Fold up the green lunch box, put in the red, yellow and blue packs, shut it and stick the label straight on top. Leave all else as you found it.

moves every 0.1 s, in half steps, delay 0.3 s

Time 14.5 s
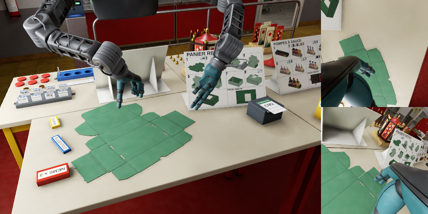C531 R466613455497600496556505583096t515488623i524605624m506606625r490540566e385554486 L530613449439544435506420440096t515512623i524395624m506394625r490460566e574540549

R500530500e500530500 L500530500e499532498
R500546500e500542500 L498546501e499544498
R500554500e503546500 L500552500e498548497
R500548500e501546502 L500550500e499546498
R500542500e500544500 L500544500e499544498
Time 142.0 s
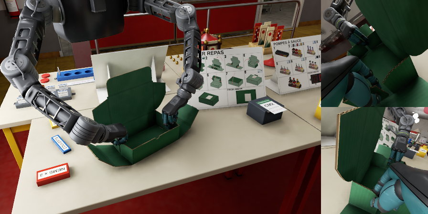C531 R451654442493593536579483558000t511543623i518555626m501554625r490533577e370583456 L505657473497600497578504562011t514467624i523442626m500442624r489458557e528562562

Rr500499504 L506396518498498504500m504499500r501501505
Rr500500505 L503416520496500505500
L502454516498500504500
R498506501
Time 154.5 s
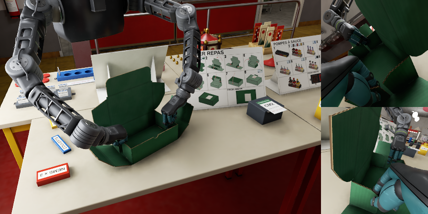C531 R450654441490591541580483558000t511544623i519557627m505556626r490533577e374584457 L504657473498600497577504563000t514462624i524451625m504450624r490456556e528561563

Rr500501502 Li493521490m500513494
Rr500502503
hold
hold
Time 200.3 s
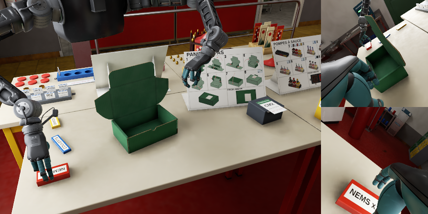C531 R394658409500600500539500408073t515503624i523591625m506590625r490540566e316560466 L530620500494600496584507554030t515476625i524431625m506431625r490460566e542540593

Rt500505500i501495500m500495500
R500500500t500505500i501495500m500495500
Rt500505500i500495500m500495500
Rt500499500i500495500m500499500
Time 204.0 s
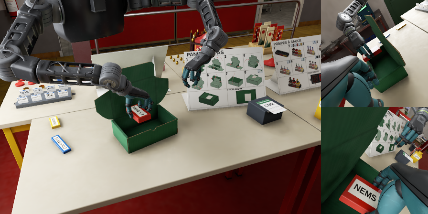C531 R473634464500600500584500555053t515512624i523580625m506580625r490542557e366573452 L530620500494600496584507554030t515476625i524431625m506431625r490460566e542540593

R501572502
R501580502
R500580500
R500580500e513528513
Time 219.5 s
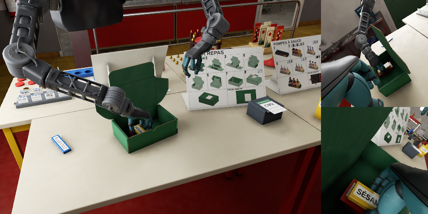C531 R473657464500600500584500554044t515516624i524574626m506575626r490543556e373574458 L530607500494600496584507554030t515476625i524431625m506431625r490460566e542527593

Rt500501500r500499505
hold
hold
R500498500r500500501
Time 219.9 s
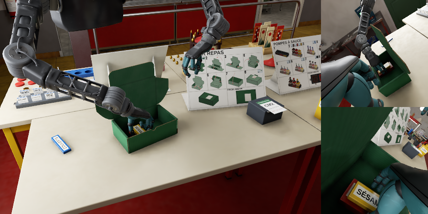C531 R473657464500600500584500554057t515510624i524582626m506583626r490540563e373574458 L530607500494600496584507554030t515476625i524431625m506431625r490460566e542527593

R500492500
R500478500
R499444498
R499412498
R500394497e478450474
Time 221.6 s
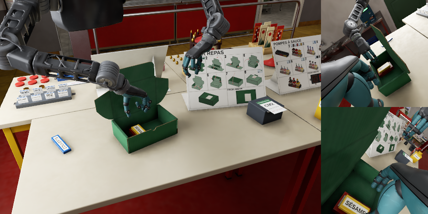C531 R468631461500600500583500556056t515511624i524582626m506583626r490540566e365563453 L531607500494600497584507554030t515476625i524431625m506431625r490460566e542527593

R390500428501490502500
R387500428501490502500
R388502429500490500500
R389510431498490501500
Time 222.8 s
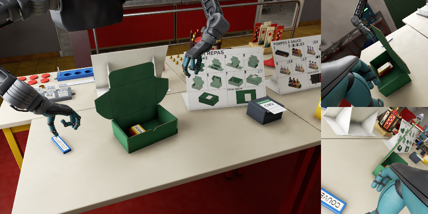C531 R402636440500600500574500568056t515511624i524582626m506583626r490540566e322549462 L530607500494600496584507554030t515476625i524431625m506431625r490460566e542527593

R479600521e522532489
R495574506500498500500e523530487
hold
hold
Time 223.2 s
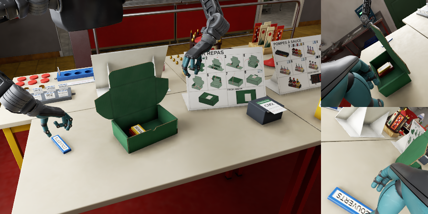C531 R390649452500600500574500567056t515511624i524582626m506583626r490540566e313544468 L530607500494600496584507554030t515476625i524431625m506431625r490460566e542527593

hold
R502500499
R502512499t500505500i500495500m500494500
R499532498500498500500
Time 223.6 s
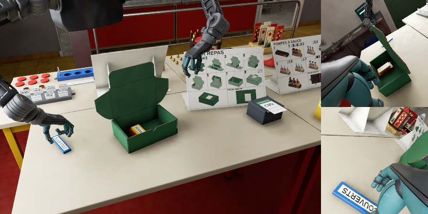C531 R389655452500600500573500568056t515511624i524582626m506583626r490540566e316548466 L530607500494600496584507554030t515476625i524431625m506431625r490460566e542527593

R499544498i500495500
R499542498500498500500t500504500i500495500m500494500
R499530498t500504500i500495500m500494500
Rt500504500i500494500m500494500
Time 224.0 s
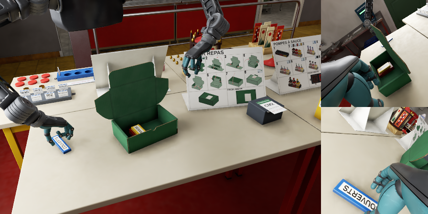C531 R389659452500600500573500569048t515515625i524578626m506578626r490540566e317550466 L530607500494600496584507554030t515476625i524431625m506431625r490460566e542527593

Rt500504500i500494500m500494500
Rt500504500i500494500m500494500
R500500500t500505500i500494500m500494500
Rt500500499i500494500m500494500
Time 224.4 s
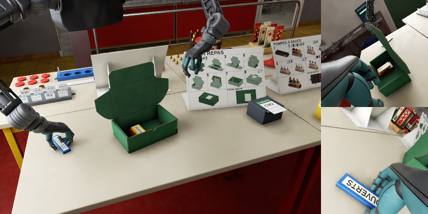C531 R389664452500600500572500569037t515519625i524572626m506571626r490540566e320554465 L530607500494600496584507554030t515476625i524431625m506431625r490460566e542527593

Rt500504499i500498499m500497499
Rt501512498i499496499m500495498r500500498
R500478500t502520496i499495498m500494497r500500497
R500436500t502520496i499493498m499493497
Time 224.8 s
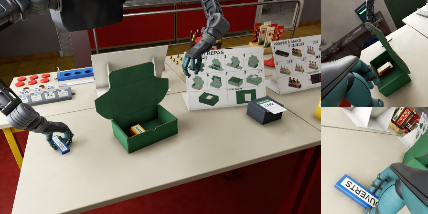C531 R389664452500600500572500569032t515520625i524566626m506566626r490540566e320554465 L530607500494600496584507554030t515476625i524431625m506431625r490460566e542527593

R504404495t501519495i499490497m499490496r500500497
R509400488500502500500t501518496r500500497
R526416478
R544434462502506499500r500500497
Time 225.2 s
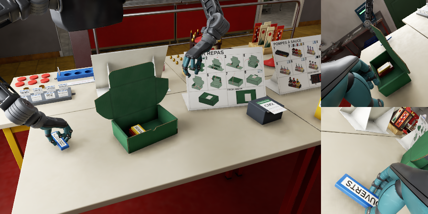C531 R389656452500600499572501569029t515523624i524567625m506566626r490540563e317551466 L530607500494600496584507554030t515476625i524431625m506431625r490460566e542527593

R562452446502508499500
R572464435500508500500
R578472438500508500500r500501498
R583476447500508500500e559528468
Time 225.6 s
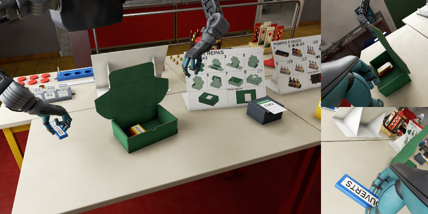C531 R395640446500600500574500567029t515522624i524567625m506566626r490540560e314544466 L530607500494600496584507554030t515476625i524431625m506431625r490460566e542527593

R583482464500508500500e558524471
R585484483498508501500r500501498e553518474
R586490507
R588494526500504500500
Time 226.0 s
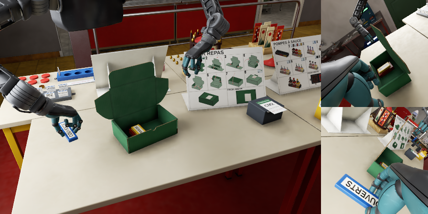C531 R411634435500600500578500562029t515522624i524567625m506566626r490541558e324550461 L530607500494600496584507554030t515476625i524431625m506431625r490460566e542527593

R592498541499504498500
R593500552499504498500
R592502558e555516486
R592502561500504500500e560514487
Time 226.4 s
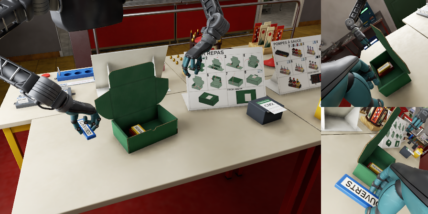C531 R429633437500600500580500559029t515522624i524567625m506566626r490542556e335554456 L530607500494600497584507554030t515476625i524431625m506431625r490460566e542527593

R593502560e563516490
R592502561e567518492
R592502561500502500500
R592500558500504500500
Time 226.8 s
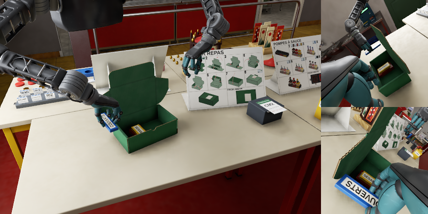C531 R448633448499600500582501557029t515522624i524567625m506566626r490542556e346558453 L530607500494600496584507554030t515476625i524431625m506431625r490460566e542527593

R593502560
R592502561499502498500
R592502561499502498500e582510508
R593500560499504498500e585508513
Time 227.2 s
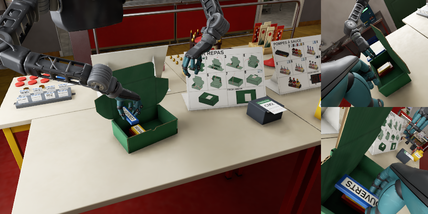C531 R467633460499600500583501556029t515522624i524567625m506566626r490542556e361562452 L530607500494600497584507554030t515476625i524431625m506431625r490460566e542527593

R574500547e570504512
R538500527
hold
hold
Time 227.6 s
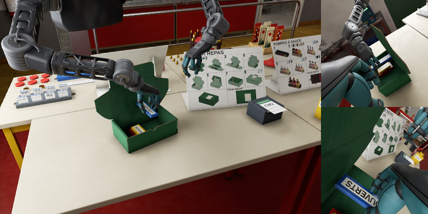C531 R485634472499600500584501554029t515522624i524567625m506566626r490542556e378564454 L530607500494600496584507554030t515476625i524431625m506431625r490460566e542527593

hold
R502534499
R500566497
R497586500
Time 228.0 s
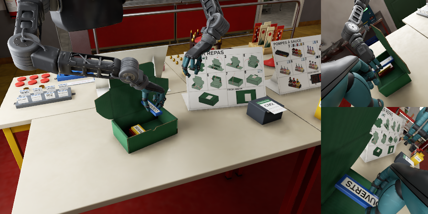C531 R488634474500600499584501554029t515522624i524567625m506566626r490542556e382565455 L530607500494600496584507554030t515476625i524431625m506431625r490460566e542527593

R500584500
R500584500
R500578500e517532525
R500558500e515522519
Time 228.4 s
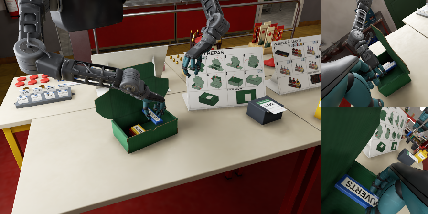C531 R488646474500600500584500554029t515522624i524567625m506566626r490542556e384570458 L530607500494600497584507554030t515476625i524431625m506431625r490460566e542527593

R502534499e510512513
R499522498e504510509
R500518500e503508508
R500512500e502506503
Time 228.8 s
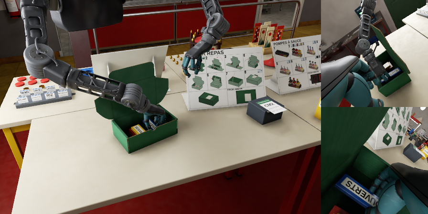C531 R488660474500600500584500554029t515522624i524567625m506566626r490542556e387576463 L530607500494600497584507554030t515476625i524431625m506431625r490460566e542527593

Re501502502
hold
hold
hold
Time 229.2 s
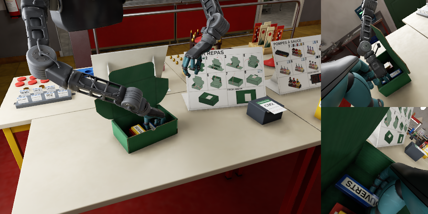C531 R488663474500600500584500554029t515522624i524567625m506566626r490542556e388578465 L530607500494600496584507554030t515476625i524431625m506431625r490460566e542527593

Rt500510498i499495499m500495498
Rt501500500i500500501m500499500
Rt500498500i500502500m500502500
Rt500496500i500504500m500504500
Rt500492499i500510499m500512499r500499502
Rt500493500r500499505
Rt500498500i500506500m500507500r500498506
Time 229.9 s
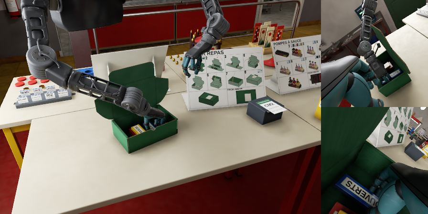C531 R488663474500600499584500554032t515520625i524568626m506567626r490542556e388578465 L530607500494600496584507554030t515476625i524431625m506431625r490460566e542527593

Rr500499506
Rr500499505
Rm500499500r500500504
R500496500
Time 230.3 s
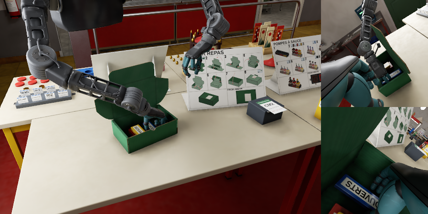C531 R488663474500600499584500554048t515515624i524577625m506578625r490541560e388578465 L530607500494600496584507554030t515476625i524431625m506431625r490460566e542527593

R500488500
R500466500
R500436500
R500414500e480458467
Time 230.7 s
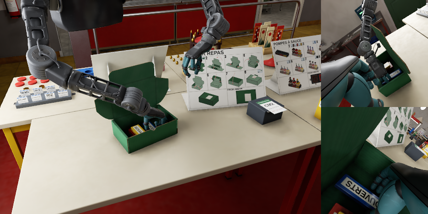C531 R488663474500600499584501554047t515516624i524577625m506578626r490540565e388578465 L530607500494600496584507554030t515476625i524431625m506431625r490460566e542527593

R499408498e480454467
R500408500e484456472
R501408502e485460477
R500428500e489470483
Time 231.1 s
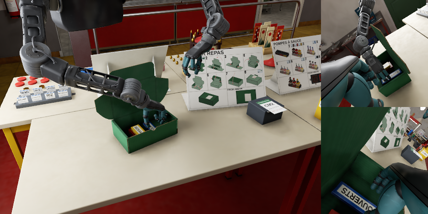C531 R488652474500600499584500554047t515516624i524577625m506577625r490540566e385573460 L530607500494600496584507554030t515476625i524431625m506431625r490460566e542527593

R500462500e494484492
hold
hold
hold
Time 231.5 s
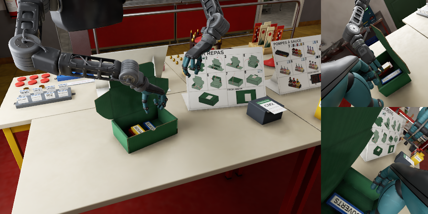C531 R488634474500600499584500554047t515516624i524577625m506577625r490540566e382565455 L530607500494600496584507554030t515476625i524431625m506431625r490460566e542527593

R500500500
R500492500e500492500 L500492500e500492500
R500482500e499482498 L500484500e500484500
R500478500e500478500 L500478500e500480500
L500488500e500488500
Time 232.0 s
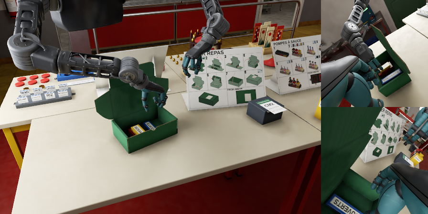C531 R488633474500600499584500554047t515516624i524577625m506577625r490540566e382564455 L530607500494600496584507554030t515476625i524431625m506431625r490460566e542527593

Le500496500
R500502500
hold
hold
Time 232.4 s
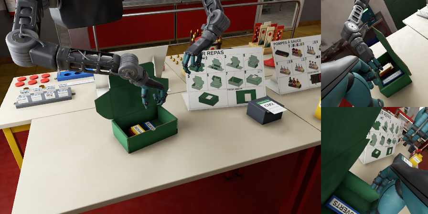C531 R488630474500600499584500554047t515516624i524577625m506577625r490540566e382561455 L530603500494600496584507554030t515476625i524431625m506431625r490460566e542524593

hold
B501504497
B505514487
B511528473
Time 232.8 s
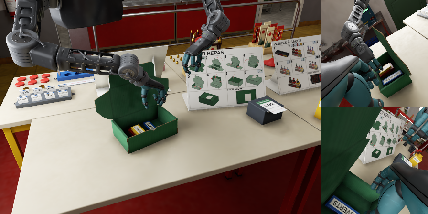C531 R488630474500600499584500554047t515516624i524577625m506577625r490540566e382561455 L530604500494600496584507554030t515476625i524431625m506431625r490460566e542524593

B516542459
B518552450
B518556447
B515554450
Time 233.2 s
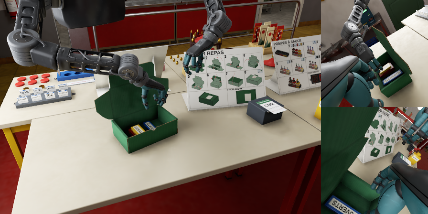C531 R489630473500600499586501551047t515516624i524577625m506577625r490540566e383561458 L532604497494600497585507551030t515476625i524431625m506431625r490460566e548524590

B510545458
B505530471
B502513487
hold
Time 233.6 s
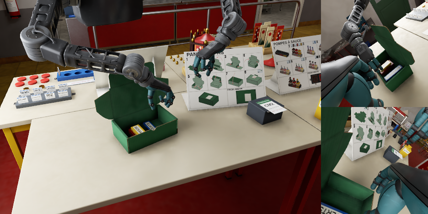C531 R496630470500600499592500538047t515516624i524577625m506577625r490540566e388561470 L542603488494600498592507539030t515476625i524431625m506431625r490460566e570524578

hold
hold
hold
hold
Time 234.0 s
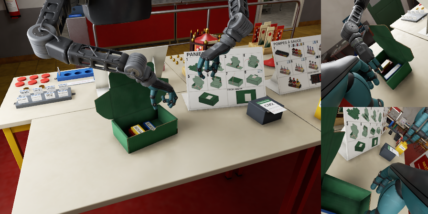C531 R497630470500600499594500533047t515516624i524577625m506577625r490540566e390561476 L544604486494600498594507534030t515476625i524431625m506431625r490460566e577524574

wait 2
L496498498498500501500
L490496493495498504500
L478492484490494507500
L468486474487490513500e500500500
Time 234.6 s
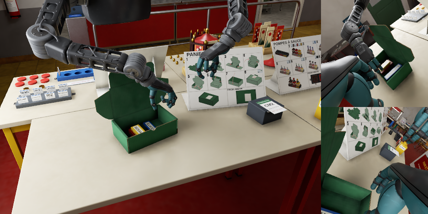C531 R497630470500600499594500534047t515516624i524577625m506577625r490540566e389561475 L544604486494600498594507534030t515476625i524431625m506431625r490460566e577524574

L459480466482486516500e501502502
L452474461477482520500e503504508
L450468458477478523500e504504512
L450462455475472524500e503504508
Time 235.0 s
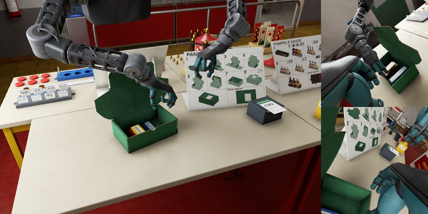C531 R497630470500600500594500534047t515516624i524577625m506577625r490540566e390561475 L540602483489599492592513537030t515476625i524431625m506431625r490460566e577525574

L454456452475466524500e505506514
L459456453478460524500e505508514
Re500500500 L467460457484456525500e504510512
L478464464487454522500e504510512
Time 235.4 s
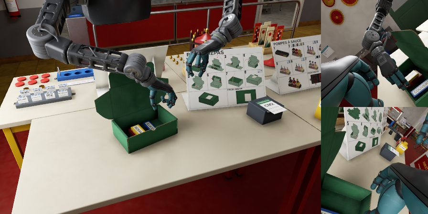C531 R497630470500600500594501534047t515516624i524577625m506577625r490540566e390562475 L530596473478594474582532547030t515476625i524431625m506431625r490460566e578525576

Re500500500 L488472474493452520500e505510514
L496484485501450517500
L503498498510448513500
L507508512516450508500e505508514
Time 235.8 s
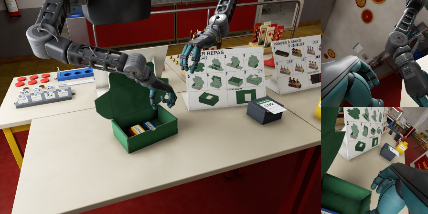C531 R497630470500600499594500534047t515516624i524577625m506577625r490540566e390561475 L523587463474586456559551563030t515476625i524431625m506431625r490460566e578526578

L509520526522454506500e505512514
L509534541528458504500e505512514
L504538552533464500500e504504509
L503538560536470498500e504506512
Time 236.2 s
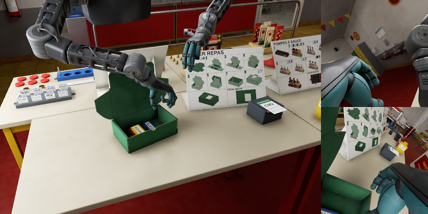C531 R497630470500600499594500534047t515516624i524577625m506577625r490540566e389561475 L523586462482586452528551581030t515476625i524431625m506431625r490460566e579527580

L501538567536474495500e503502508
L498536570536480495500e501502504
L495530566534484495500e502502506
L496524561529488495500e501502504
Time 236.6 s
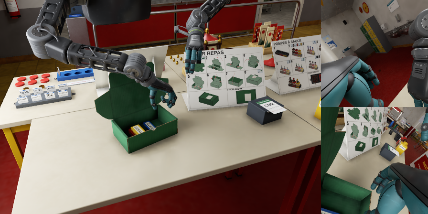C531 R497630470500600500594500534047t515516624i524577625m506577625r490540566e389562475 L525593473492595468505532595030t515476625i524431625m506431625r490460566e580529583

L496520551524492495500e502504506
L498514540519496495500
L498508527513498497500
hold
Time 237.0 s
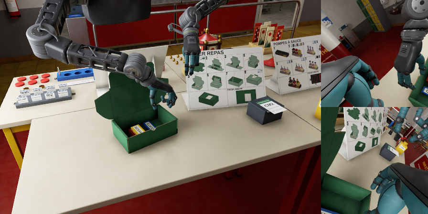C531 R497630470500600499594500534047t515516624i524577625m506577625r490540566e389561475 L524600487498599490493510599030t515476625i524431625m506431625r490460566e581530584

hold
hold
hold
L500500500
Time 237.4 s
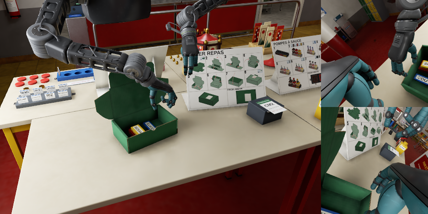C531 R497630470500600500594500534047t515516624i524577625m506577625r490540566e390561476 L524602494500600500491500600030t515476625i524431625m506431625r490460566e581530585

hold
L497500500
hold
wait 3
R501498502
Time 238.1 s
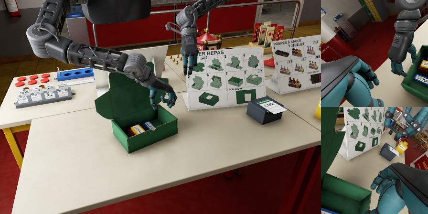C531 R497630470500600499594500534047t515516624i524577625m506577625r490540566e390561476 L523602494500600500491500600030t515476625i524431625m506431625r490460566e581530585

R502494503502500499500e498510501
R506486508e496516505
R508480511502502496500e496520508
R511470512504502495500e494520509
R509468508504502495500e493528513
R506462505502504493500e491534517
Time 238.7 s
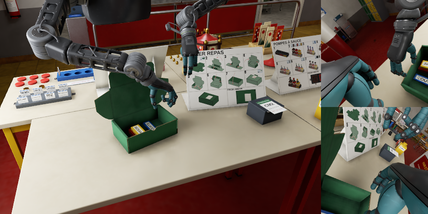C531 R497629471500600500594500534047t515516624i524577625m506577625r490540566e389563476 L523602494500600500491500600030t515476625i524431625m506431625r490460566e581531585

R504456502504506492500e489536521
R497452492504510492500e485538524
R489448483502514493500e483540528
R478450471501518494500e481542532
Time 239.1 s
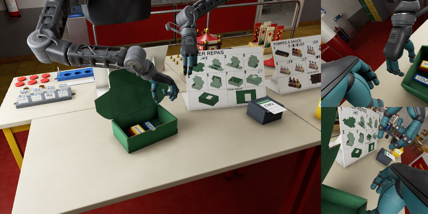C531 R499622473504600502595495532047t515516624i524577625m506577625r490540566e388568479 L523602494500600500491500600030t515476625i524431625m506431625r490460566e581531585

R467452463501520494500e478544534
R454456452500524497500e477544535
R442462446499528498500e475542537
R428466442500530500500e473538541
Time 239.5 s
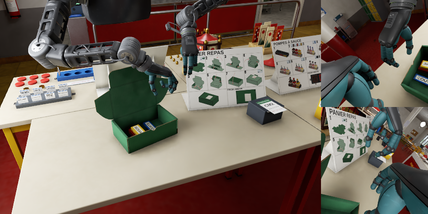C531 R498612469510599503597490523047t515516624i524577625m506577625r490540566e385576484 L523602494500600500491500600030t515476625i524431625m506431625r490460566e581531585

R416474439500534503500e472536542
R406480439499536506500e472532542
R400488441500536507500e473530541
R396490446500536507500e473526538
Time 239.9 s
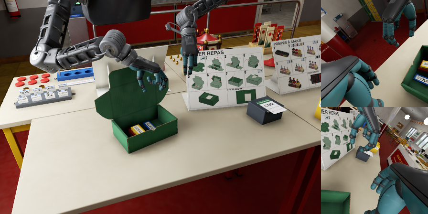C531 R486604459512599501599488504047t515516624i524577625m506577625r490540566e379584492 L523602494500600500491500600030t515476625i524431625m506431625r490460566e581531585

R396496453502534509500e475522537
R400498461502532509500e475518534 L500500500
R407500468502530509500e479514531
R418500475502526509500e482512526
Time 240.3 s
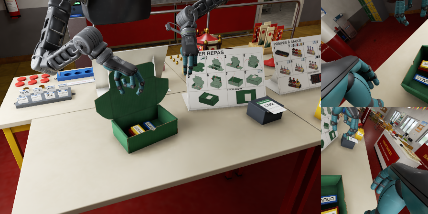C531 R466601447509600499597491479047t515516624i524577625m506577625r490540566e373591500 L523602494500600500491500600030t515476625i524431625m506431625r490460566e581531585

R432500484502522509500e486508521
R449502489502516506500e488506514
R468502494501510504500e492504509
R485500497
